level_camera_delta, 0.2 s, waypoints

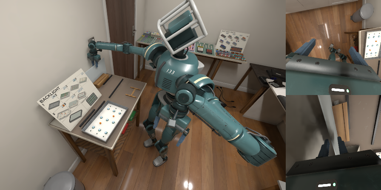R -428 688 1109, -9 99 4, 94 10 -33, 28. L 130 498 285, -16 97 -18, -75 0 66, 110. Base. Camera 884, 4 69 72, 100 -5 0

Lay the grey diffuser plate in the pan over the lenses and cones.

R500503500 L500500500 B500500500
